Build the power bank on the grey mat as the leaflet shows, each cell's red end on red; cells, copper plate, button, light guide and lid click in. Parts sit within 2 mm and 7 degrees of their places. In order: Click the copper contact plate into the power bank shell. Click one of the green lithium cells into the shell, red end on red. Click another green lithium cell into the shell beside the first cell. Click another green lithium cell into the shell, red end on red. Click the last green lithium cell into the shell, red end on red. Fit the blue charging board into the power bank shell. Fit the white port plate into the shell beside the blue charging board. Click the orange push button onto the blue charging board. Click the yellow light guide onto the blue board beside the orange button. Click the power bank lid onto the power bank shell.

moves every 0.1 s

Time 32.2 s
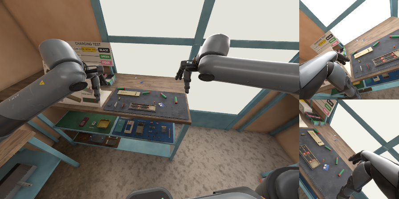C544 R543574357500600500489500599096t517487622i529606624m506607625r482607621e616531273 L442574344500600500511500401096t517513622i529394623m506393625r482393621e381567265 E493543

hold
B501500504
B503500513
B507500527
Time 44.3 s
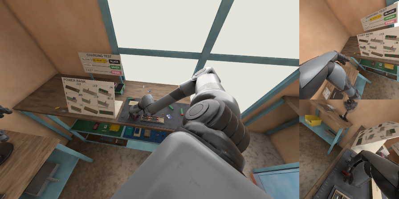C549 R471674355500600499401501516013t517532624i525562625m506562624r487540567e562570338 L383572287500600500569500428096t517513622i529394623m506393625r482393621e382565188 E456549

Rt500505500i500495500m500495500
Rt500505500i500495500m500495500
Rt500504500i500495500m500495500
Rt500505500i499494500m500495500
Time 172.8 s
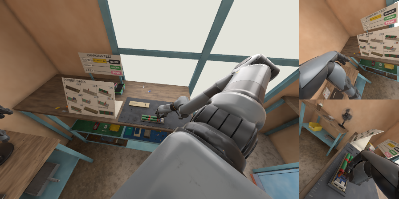C549 R520669351484599502402484515000t517539623i524555624m506555624r487542557e588549322 L383573286500600500569500428096t517513622i529394623m506393625r482393621e383565187 E456549

hold
hold
R502505501501498501500
R503511501502496502500
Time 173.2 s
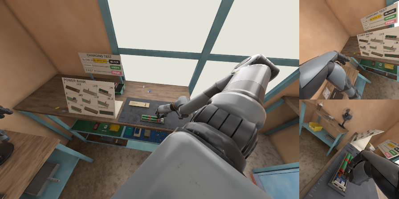C549 R521669351484599503402484514000t517539623i524555624m506555624r487542557e588550322 L383573287500600500569500428096t517513622i529394623m506393625r482393621e383565188 E456549

R501511500502497502500
R501509500
R500508500
R500508499
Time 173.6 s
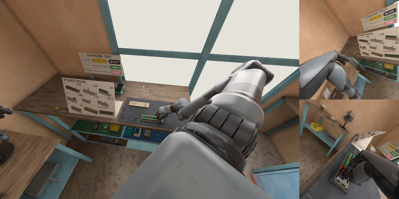C549 R521673352482598504402482511000t517540623i524555624m506554624r487542557e588554322 L383573287500600500569500428096t517513622i529394623m506393625r482393621e382565188 E456549

hold
hold
R501505500
R501503500
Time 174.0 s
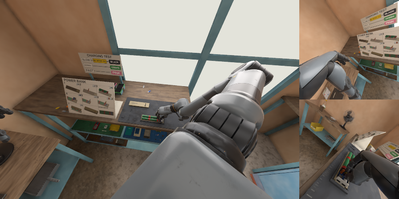C549 R521673352482598504402481511000t517540623i524555624m506554624r487542557e588555322 L383573287500600501569500428096t517513622i529394623m506393625r482393621e382565188 E456549

R501501500
R500500500
R500500500
hold
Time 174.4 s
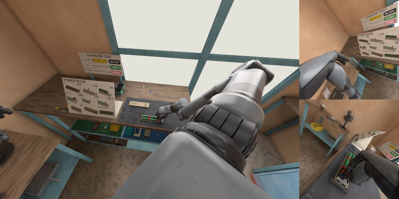C549 R521673352482598504402482511000t517540623i524555624m506554624r487542557e588554322 L383573287500600500569500428096t517513622i529394623m506393625r482393621e383565188 E456549

hold
Rt501506498i500497499m500497499
Rt501500500i500499500m500499500
Rt500499500i500501500m500501500
Rt500499500i500502500m500502500
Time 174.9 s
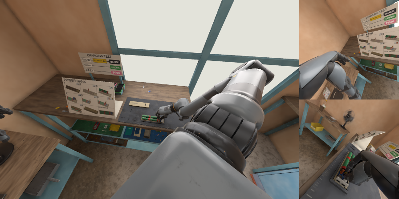C549 R521673352482598504402482511001t517538623i524556624m506555624r487542557e588554322 L383573287500600500569500428096t517513622i529394623m506393625r482393621e383565188 E456549

Rt500498500i500502500m500503500
Rt500497500i500503500m500504500
Rt500489500i501510500m500511500r500499503
Rt500480500i502518500m500519500r500499505
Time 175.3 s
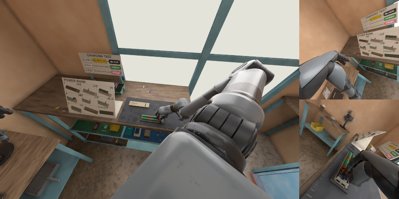C549 R521673352482598504402482511005t517537622i525559624m506558623r487542558e588554322 L383573287500600500569500428096t517513622i529394623m506393625r482393621e383565188 E456549

Rt500472500i502523500m500524500r500499505
Rt500467499i503531500m500530500r500499506
Rt500465498i501516500m500516501
Rt500466497i500505500m500505501r500500503
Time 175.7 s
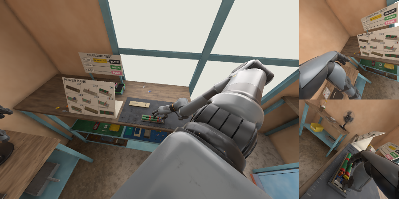C549 R520672352482598504402481511054t518518622i527589624m506589624r487540565e589554322 L384573287500600500569500428096t517513622i529394623m506393625r482393621e383565188 E456549

R509504499t500468497i500497501m500497501 L503499501
R512505499t500470497r500500501
R513506498 L505498502
R514507498t500475497
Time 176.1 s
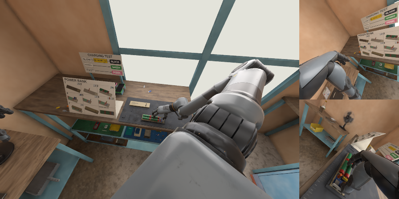C549 R519671352481598504402481511058t518512623i527586625m506587624r487540567e589553322 L384573287500600500569500428096t517513622i529394623m506393625r482393621e384565188 E456549

Rt500477497
Rt500479497
Rt501481497
R512507498t501481497 L504498500
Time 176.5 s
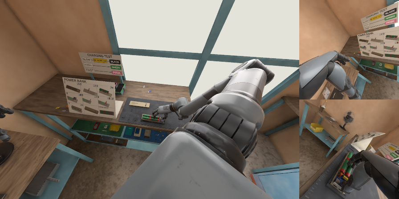C549 R520671352482598504402481511054t518515622i527586625m506586624r487540567e589553322 L384573287501600500569500428096t517513622i529394623m506393625r482393621e384565188 E456549

hold
R509506498
L502499499
Re506508494
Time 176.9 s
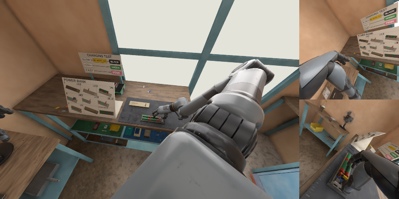C549 R520672352482598504402481511053t518517621i527586625m506586624r487540567e589553322 L384573287500600500569500428096t517513622i529394623m506393625r482393621e383565188 E456549

Re510511489
Re511511487
R510506499e509511489
Re509512488
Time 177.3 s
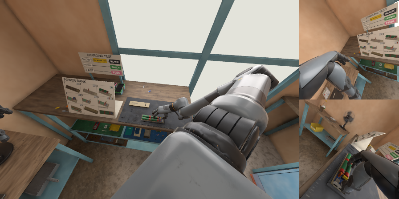C549 R519671352482598504402481510053t518516621i527586625m506586624r487540567e592557318 L383573287500600500569500428096t517513622i529394623m506393625r482393621e383565188 E456549

R509505499e508510489
R510498499e507502491
R509489500500502500500
R501478505499508499500
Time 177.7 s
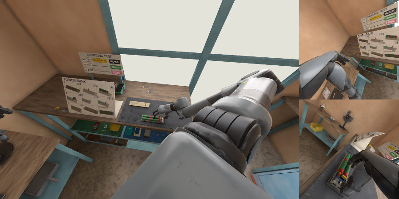C549 R521669352483598504402482512067t519503621i527586625m506586624r487540567e595557314 L383573287500600500569500428096t517513622i529394623m506393625r482393621e383565187 E456549

R487471512497515500500t499499501
R474479521495526498500t498509503
R464492529494534497500t498510503 L497501499
R462498533494538496500t499507502
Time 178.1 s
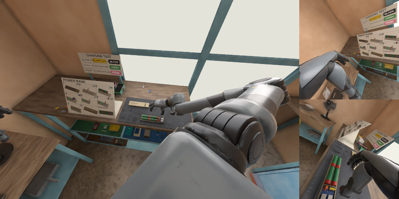C549 R511661361486599503413487547065t517504623i527586625m506586624r487540567e598565307 L383573286500600500569500428096t517513622i529394623m506393625r482393621e383565188 E456549

R463500533495540496500e477592472
R464500533496540496500
R462500533497540496500e442575494
R461500532497540496500e430562503
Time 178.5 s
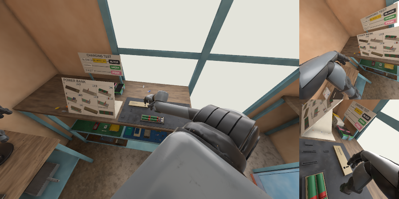C549 R496661375493600501454496589062t517507624i527586625m506586624r487540567e582601300 L383572286500600500569500428096t517513622i529394623m506393625r482393621e382565187 E456549

R460501532498540495500e424545513 L499501501
R463504529499537495500e425527519
R468509525499532496500e432515519
R479513516500520497500
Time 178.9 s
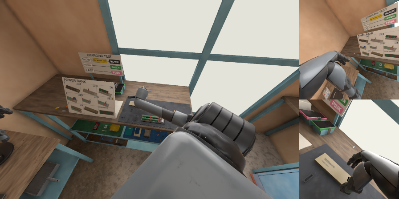C549 R482663388499600498508502600062t517507624i527586625m506586624r487540567e552614306 L384573287500600500569500428096t517513622i529394623m506393625r482393621e383565188 E456549

R489515506501509498500
R496511501
hold
hold
